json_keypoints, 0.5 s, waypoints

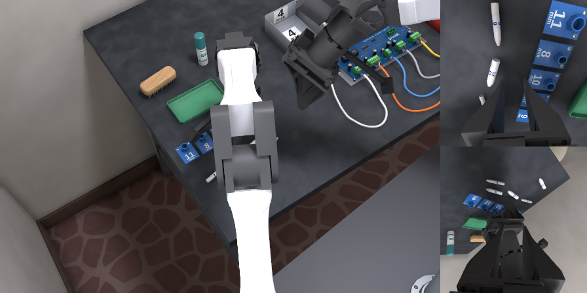R 354 -57 183, 29 51 -81, -53 79 30, 27. L 456 59 40, 2 -4 -100, 98 19 1, 28. Camera -61 392 963, 47 -28 -84, -61 -79 -8
{"right": {"points": [318.9, -117.8, 280.4, 366.7, -75.2, 176.2, 341.4, -38.0, 190.5]}, "left": {"points": [454.3, 63.6, 159.4, 480.0, 63.9, 39.8, 432.6, 54.8, 39.3]}}

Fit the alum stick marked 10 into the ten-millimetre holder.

{"right": {"points": [322.1, -162.8, 285.3, 375.9, -109.2, 189.5, 347.5, -74.6, 204.6]}, "left": {"points": [433.1, 26.5, 145.3, 457.4, 16.6, 25.7, 409.1, 13.5, 25.9]}}
